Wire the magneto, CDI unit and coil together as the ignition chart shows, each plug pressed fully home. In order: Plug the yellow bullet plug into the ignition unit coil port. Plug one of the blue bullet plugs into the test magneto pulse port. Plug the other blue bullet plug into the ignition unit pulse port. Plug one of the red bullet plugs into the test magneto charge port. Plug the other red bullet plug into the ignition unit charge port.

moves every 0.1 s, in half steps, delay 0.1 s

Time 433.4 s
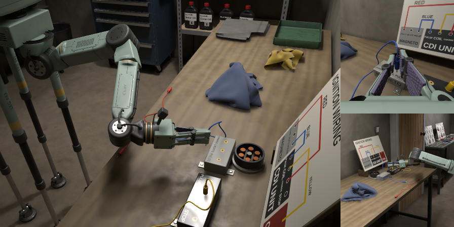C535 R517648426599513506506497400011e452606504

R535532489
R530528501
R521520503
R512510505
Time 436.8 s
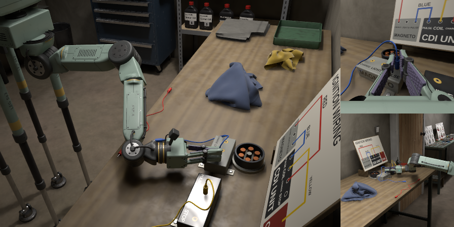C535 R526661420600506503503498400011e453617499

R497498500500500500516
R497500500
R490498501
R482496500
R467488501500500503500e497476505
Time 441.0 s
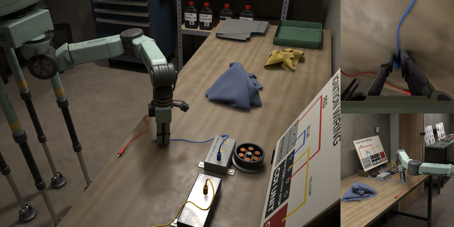C535 R485674456494600499507500400013e456620540

hold
hold
hold
R500494500500500497500
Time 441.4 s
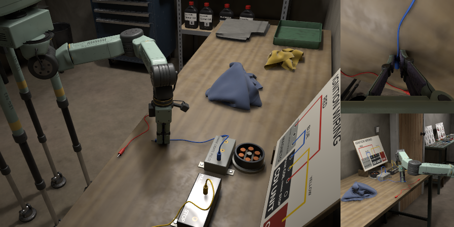C535 R485674456494600499507500400011e456620540

R502484499
R505472490501500489500
R509462479502500477500
R515458459502500462500
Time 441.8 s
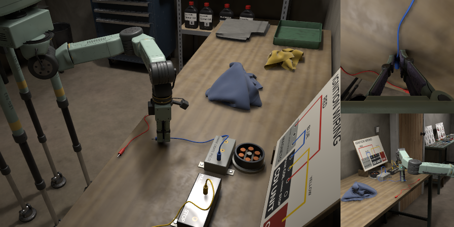C535 R485671455498600500507500400011e456618540

R525456437501500449500
R532460420502502438500
R538464405502502428500
R538468400502502425500e490468404
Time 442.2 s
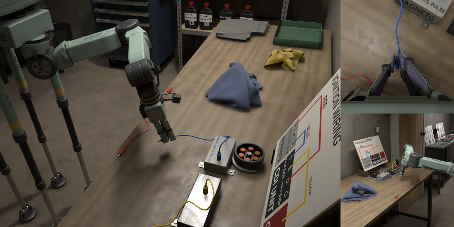C535 R490663445527596501507499400011e455607531

R539466394502502422500
R539466397502502422500
R537466398502502422500
R537468401502502425500
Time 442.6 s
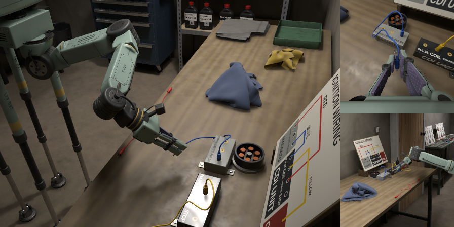C535 R499655421578562504505499400011e452602508

R536478412501502433500
R537490432500502448500
R541506452501502460500
R541520474502502475500
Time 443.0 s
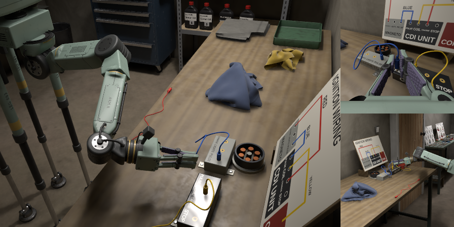C535 R507650402598519504504498400011e446608485

R538528492502502487500
R530526501500502494500
R521520503
R511512501
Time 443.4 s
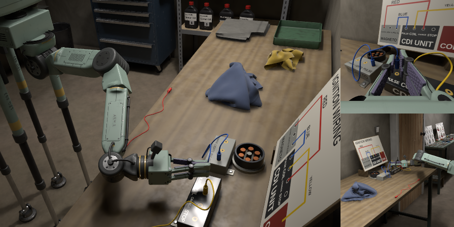C535 R515654399600506503503498400011e444616480

R506506500
hold
hold
hold
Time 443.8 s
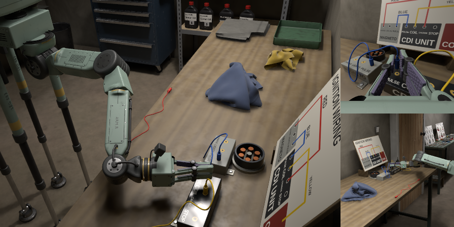C535 R517656399600506503503498400011e445617479

R500504500
R502510499
R502514499
R500514500
R498514501
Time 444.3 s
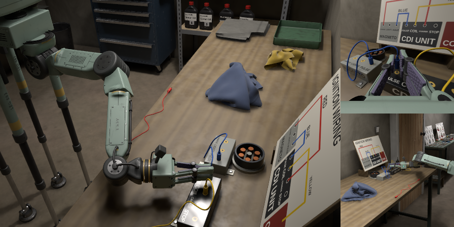C535 R517658398600506503503498400011e445618479

R500514500
R500518500
R500524500
R500524500
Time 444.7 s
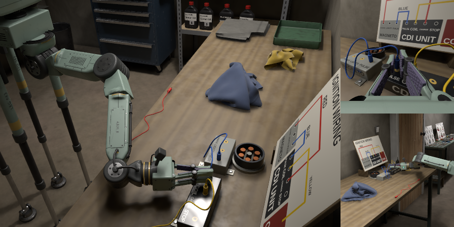C535 R517660399600505503503498400011e444620479

R500530500
hold
hold
R500514500
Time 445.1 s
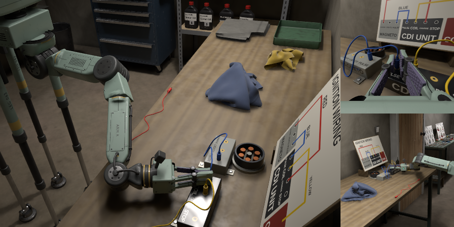C535 R517662399600504503503498400011e444622478

R500506500
R500500500
R500496500
hold
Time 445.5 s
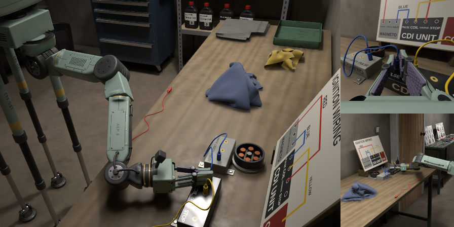C535 R517662398600505503503498400011e444621478

hold
R500498500500500500516
R498500501
R492500499
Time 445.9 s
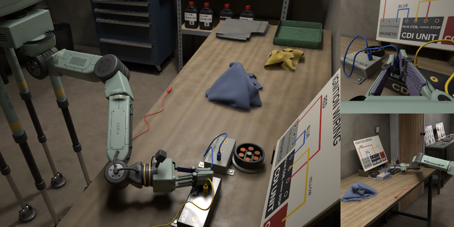C535 R517662398600506503503498400011e445621479

R483498501
R467488504501502502500
R456478513505502506500
R453474534513506512500e512440542
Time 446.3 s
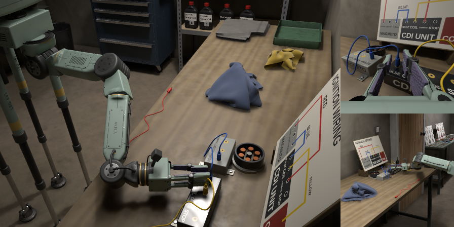C535 R513661399600507502502499400027e445619480

R457476560520510520500
R469484587527514529500
R478494605535518536500e523430630
R484498621540520542500e529464659
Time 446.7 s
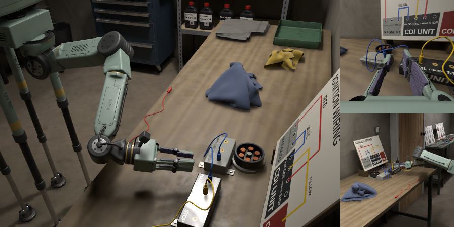C535 R503656411598521496494512401027e449604494

R488498625542522543500e525498670
R489498624539524540500e513516667
R488500622539528537500e495510656
R488498625537534534500e479512659
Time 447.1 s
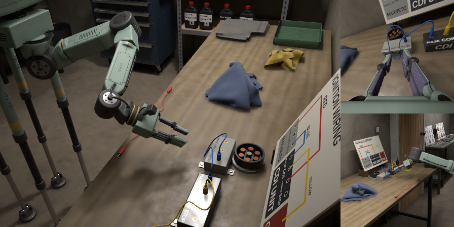C535 R500655437586551491470535411027e453601529

R488498622533538533500e462502647
R489500624530540530500e445494643
R488498625529544528500
R486498627527546529500
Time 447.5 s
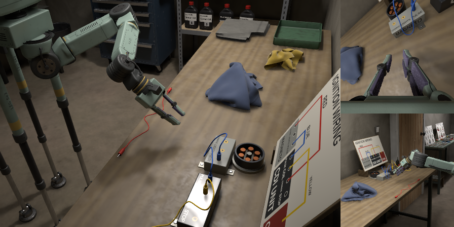C535 R497655463568572486439544434027e445601561

R487498624526546528500
R487496624526546528500
R487496624526544528500e443516566
R486498627527546529500
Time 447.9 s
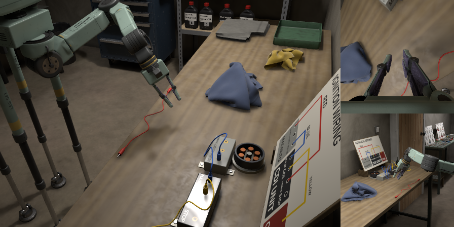C535 R494654490546587482414539469027e430600584

R488498625527546529500
R488498625527546529500
R487500621526544528500
R487512603523538525500
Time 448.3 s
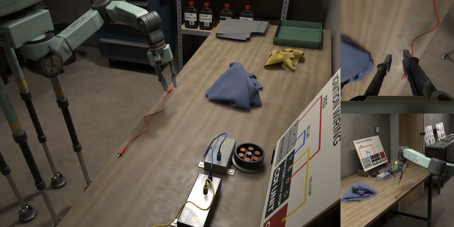C535 R491653517522597489403523507027e421603594

R490524581522534520500
R495532556519526516500
R499536533513516512500
R499530514509510508500
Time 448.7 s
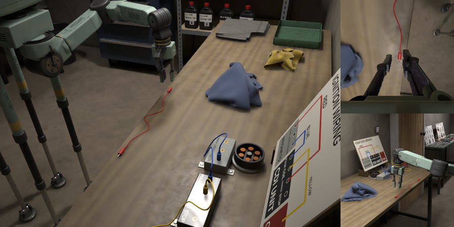C535 R489658535506600500406505533027e419604595

R501520504505504503500
R501512502504502502500
hold
hold
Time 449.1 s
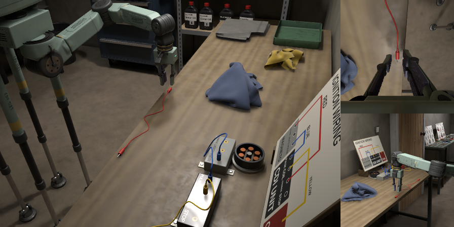C535 R489663537502600505407500538027e421606594

hold
R499510498
R497522497
R497534497499500498500
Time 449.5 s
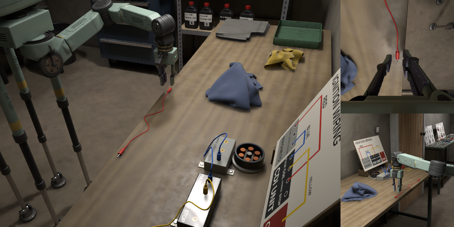C535 R489664537502600505408500538027e421606594

R499538496
R499536498
R499530498
R500520500
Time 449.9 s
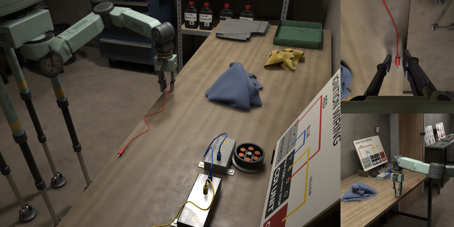C535 R488671536502600505408500538027e421609595

R500512500
hold
R501502502
hold
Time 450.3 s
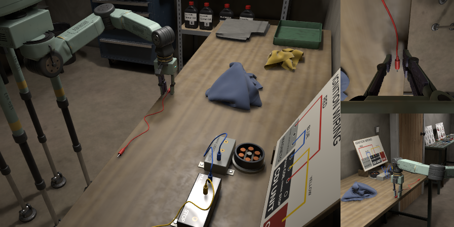C535 R488674536502600504408500538027e421611595

hold
R500502500500500500472
hold
hold
hold
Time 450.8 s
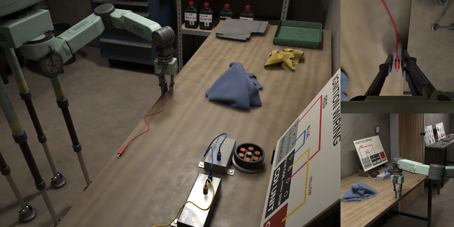C535 R488674536502600504408500538016e421611595

hold
hold
hold
hold
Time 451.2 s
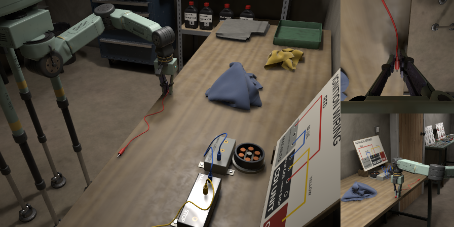C535 R488674536502600504408500538011e421611595

R500494500
R500484500497496497500
R502474496493490495500
R505466488491480492500
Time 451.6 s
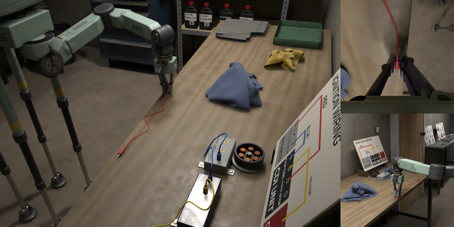C535 R488672536503600503407502536011e421610596

R509462479485468489500
R513462468481454484500
R516468457480444483500
R518476450479436481500
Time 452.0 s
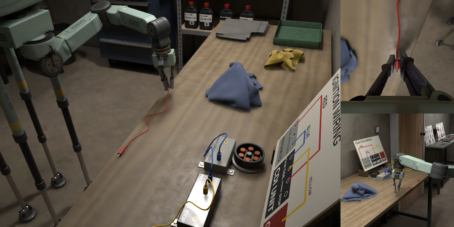C535 R490664530514599494401514508011e418608597

R519482448479434481500
R521482448479434481500
R521480448479434481500
R520480446478432480500
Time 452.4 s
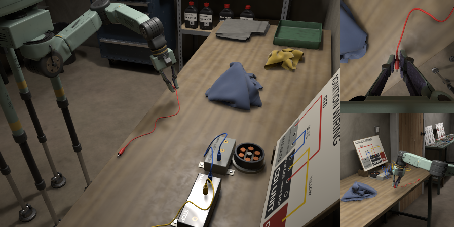C535 R495660519531595490413524458011e419605596

R519482448478430480500
R520482449477430482500e534486466
R520482449477432482500e547512463
R520482449479432481500e554510452
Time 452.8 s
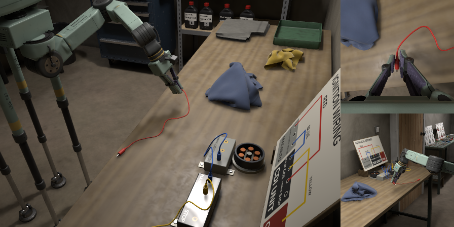C535 R499656508548588496450524417011e424600589

R520482449479432481500e552492441
R520480449480432480500e551482431
R520482446479434478500e559504421
R522484442481442477500e559522421
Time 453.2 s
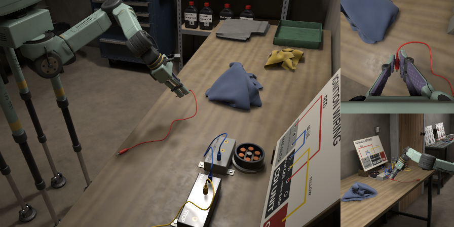C535 R504652496558580511500513401011e436600577

R526486431484456472500e554516415
R530488420490474464500
R535490405497492453500
R540494393503508448500
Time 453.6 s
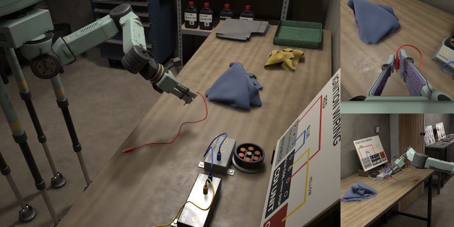C535 R509649483569570520528500404011e447602559

R542496386508520444500
R543496380511524441500e521504398
R541498387510524444500e516506401
R541502403510522453500e512520414
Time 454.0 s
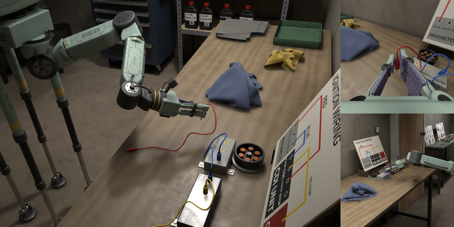C535 R519648456594531513515495401011e453603537

R543512424507518462500e510532434
R546524449505512475500e508536451
R542528472504508486500e504522468
R538532492e502514480
